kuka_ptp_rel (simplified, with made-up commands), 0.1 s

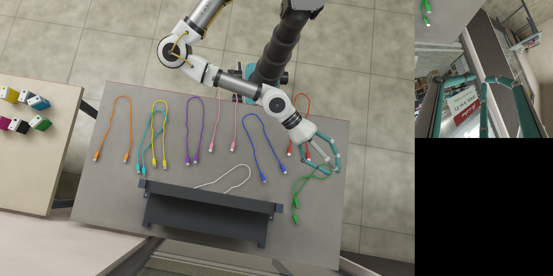R joints 54 45 -81 118 1 -27 25, 622 72 339, 64 71 -28, -30 57 76, 18, tips 0 -29 200, 8 5 199, -8 5 199. Torso joints 543. Base. Camera 712 -332 1218, -20 -1 -98, -3 100 0

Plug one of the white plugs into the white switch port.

PTP_REL {A1 -1.02, A2 -0.59, A3 0.95, A4 0.80, A5 2.03, A6 -5.62, A7 -4.41}
GRIP(18.4)
